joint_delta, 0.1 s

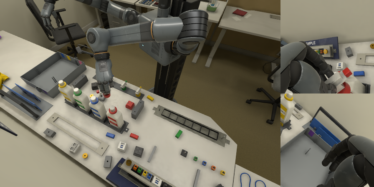R joints 35 89 -4 80 104 -86 -24, 549 -523 321, -1 0 -100, 88 48 -1, 37, tips 16 20 124, 26 73 125, 6 74 125, -13 40 67. L joints 133 60 -113 115 101 -93 133, 544 157 296, 0 -2 -100, -42 -91 2, 9, tips 17 -33 123, 25 -59 125, 6 -58 125, -14 -43 57. Torso joints 576. Base. Camera 668 582 794, -37 -48 -79, -79 62 0

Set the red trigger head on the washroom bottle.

R501499499499500500499501t500499500i500500500r500500500 L491479495456537461554491t503480493i499510496m500510495r500500500 B500500500
